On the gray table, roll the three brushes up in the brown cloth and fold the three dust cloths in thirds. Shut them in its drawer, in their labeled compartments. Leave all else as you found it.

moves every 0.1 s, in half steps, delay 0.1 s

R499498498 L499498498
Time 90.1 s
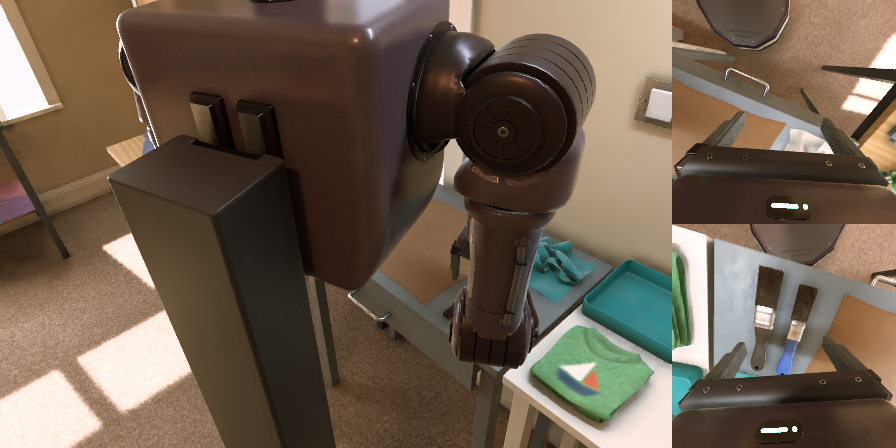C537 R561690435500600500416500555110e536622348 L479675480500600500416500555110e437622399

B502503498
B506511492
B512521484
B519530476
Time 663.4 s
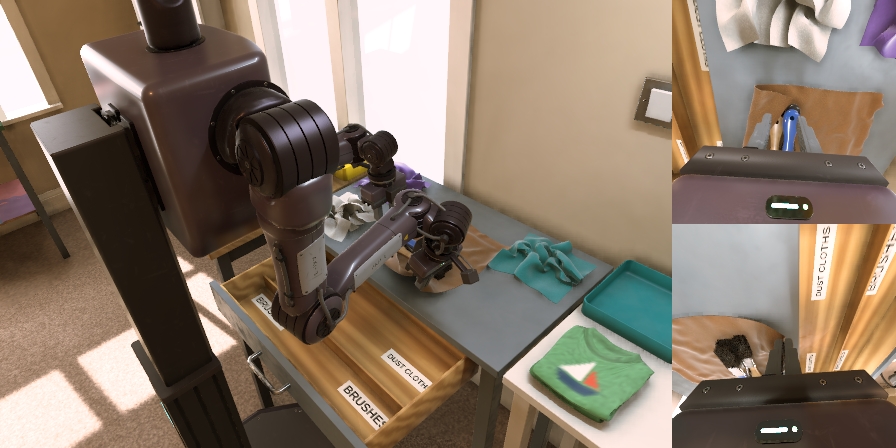C537 R529691441480594527420500440002e474642383 L515690499504600502580495560036e436637473

L498498499
hold
hold
hold
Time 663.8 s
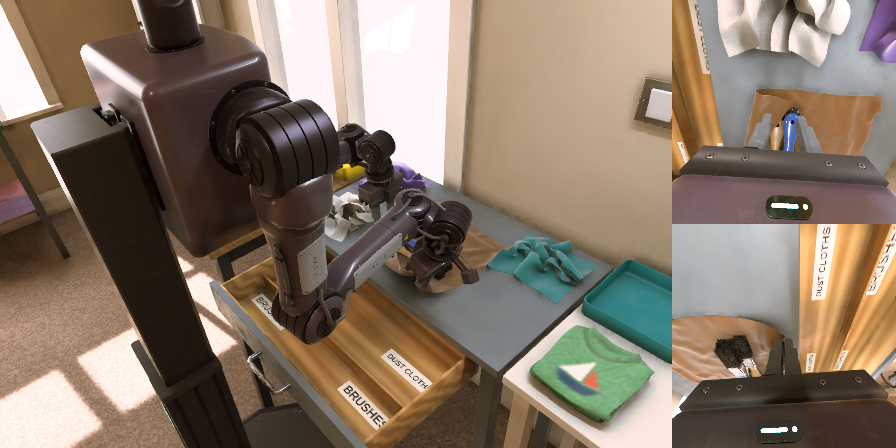C537 R529691441480594527420500440002e474642383 L515690499504600502580495560036e436637473

hold
L501498498
hold
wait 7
L493500502499514494496e485504503
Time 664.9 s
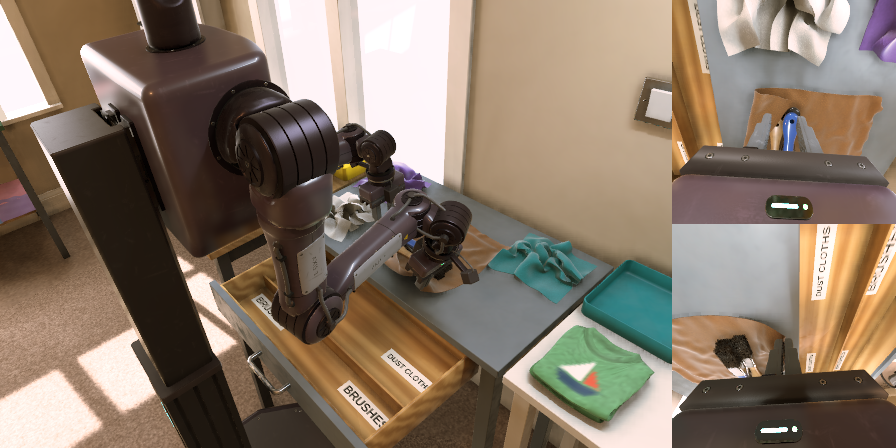C537 R529691441480594527420500440002e474642383 L515690499504600502580495560036e437637473

L488502506497530490500
L487504507498536489500e478508503
L488504509498534489500e479508501
L488504506497534490500e486504499
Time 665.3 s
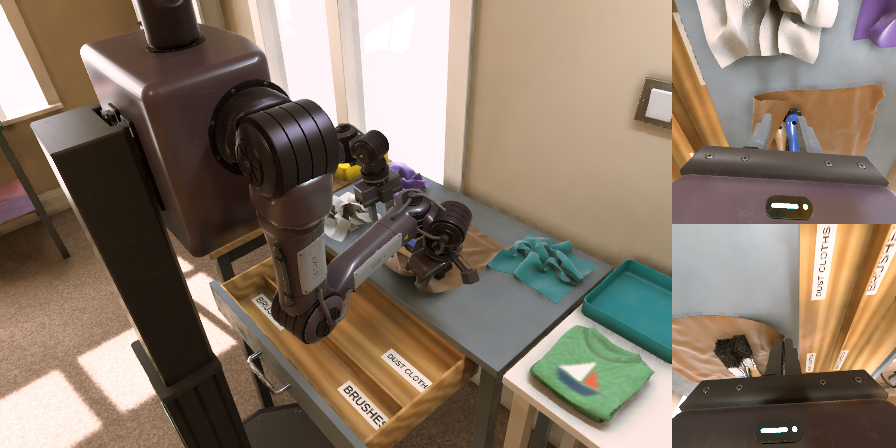C537 R529691441480594527420500440002e474642382 L513691501511599499590490542035e431639473

L488502506496534489496e490502497
L488504506496534489500e492502497
L487504507498534489496e495502496
L488502506498534489500e499502494
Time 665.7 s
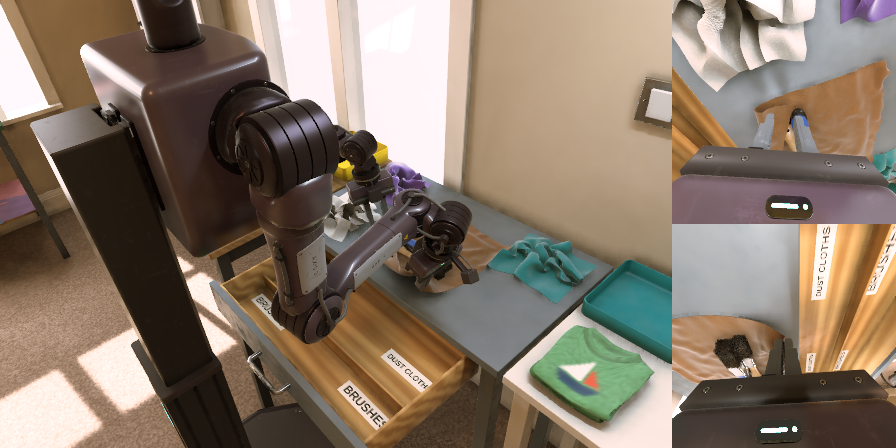C537 R529691441480594527420500440002e474642383 L511692502518598493597484518024e429640471

L488502506497534490496e505498494
L488504506496534489500e508496509
L488504506497534488500
L489506504500534487500
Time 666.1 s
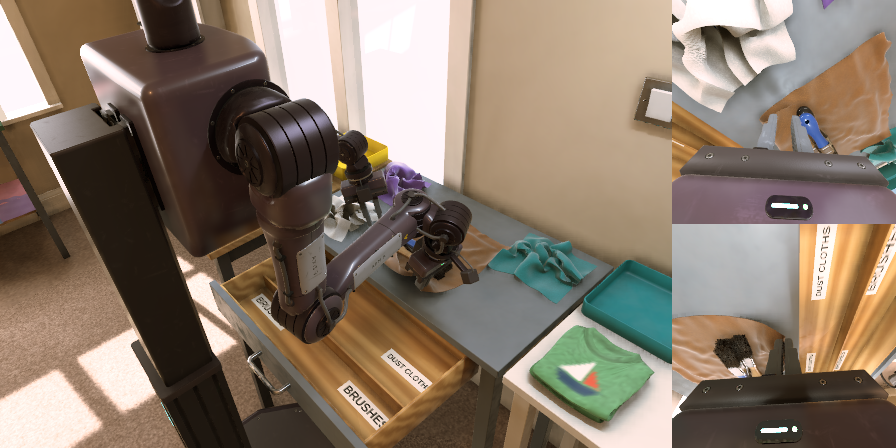C537 R529691441480594527420500440002e474642383 L509693504523596486597477496020e430640471

L494508501500532487500
L496510499501532486500
L497510498499532484500
L495510496499532484500
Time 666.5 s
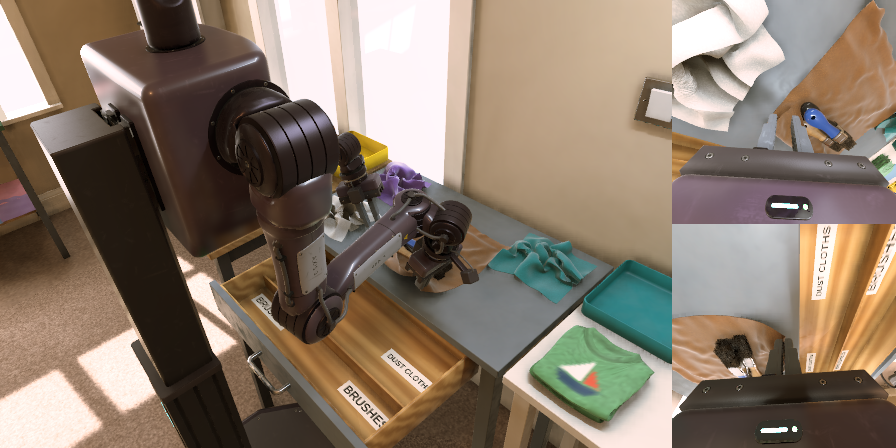C537 R529691441480594527420500440002e474642383 L508695504529593479589466469020e425640478

L497508498501532483500
L496510499501532483500
L496510499499530484500e496496515
L497510498501530486500e499496517
